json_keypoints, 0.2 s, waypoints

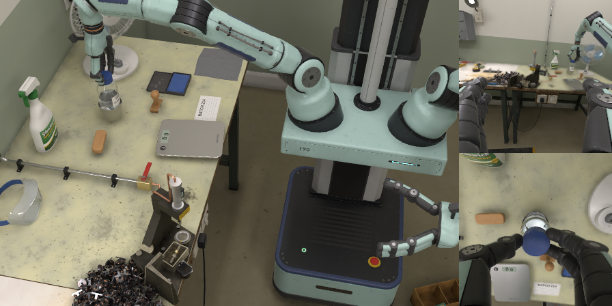R 98 -863 185, 1 0 -100, -100 -8 -1, 35, tips 0 -31 176, 15 26 177, -15 28 178. L 584 55 287, -3 -100 -7, -99 2 14, 152, tips 0 92 177, 15 -91 178, -15 -91 178. Camera 1532 -130 1476, -66 -14 -73, -20 98 -1
{"right": {"points": [96.4, -863.7, 305.4, 125.5, -860.8, 185.8, 70.3, -865.4, 185.0], "thumb": [0.0, -31.0, 175.6], "index": [15.2, 25.5, 177.4], "middle": [-15.2, 28.2, 177.6]}, "left": {"points": [588.2, 175.1, 295.7, 499.0, 57.4, 299.7, 669.4, 53.5, 274.7], "thumb": [0.0, 92.1, 176.6], "index": [15.2, -90.6, 178.0], "middle": [-15.2, -90.6, 178.0]}}

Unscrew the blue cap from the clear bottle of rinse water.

{"right": {"points": [90.6, -863.7, 307.1, 114.7, -861.8, 187.8, 74.2, -865.1, 186.5], "thumb": [0.0, 1.8, 161.8], "index": [15.2, -0.2, 167.5], "middle": [-15.2, 1.3, 167.6]}, "left": {"points": [587.6, 174.5, 296.0, 498.4, 56.9, 300.1, 668.8, 52.9, 275.2]}}
